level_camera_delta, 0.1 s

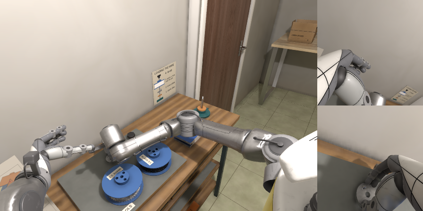R -254 694 658, 0 100 0, -41 0 91, 36, tips 15 26 133, 26 77 134, 7 80 135, -11 46 61. L -248 365 416, 52 26 81, 84 0 -54, 104, tips 9 10 133, 25 -112 135, 7 -113 135, -11 -113 131. Base. Camera 1599, -2 54 84, 100 4 0

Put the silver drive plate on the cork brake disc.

R500497500500500500485t501525491i499491498m499486496r500500500 L500500500 B500500500
